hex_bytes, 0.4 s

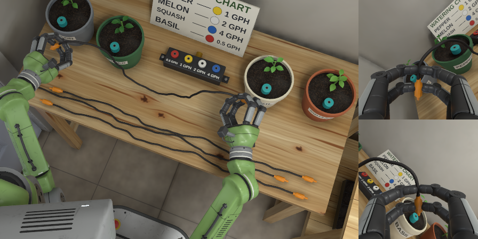R 172 1180 430, 6 1 100, 70 -71 -3, 0, tips 19 -8 130, 18 8 131, -18 13 129, -18 -12 129. L -339 1206 605, 38 32 87, 58 65 -49, 0, tips 18 8 130, 18 -7 131, -18 -11 129, -18 13 129. Base. Camera 2226, 0 96 29, 100 0 0

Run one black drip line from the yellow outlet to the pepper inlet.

A3656AB056909FEC97FFF800800800800800800800800800800800800A2E8AC8C188FAB34E0FFF800800800800800800800800800800800800800800800
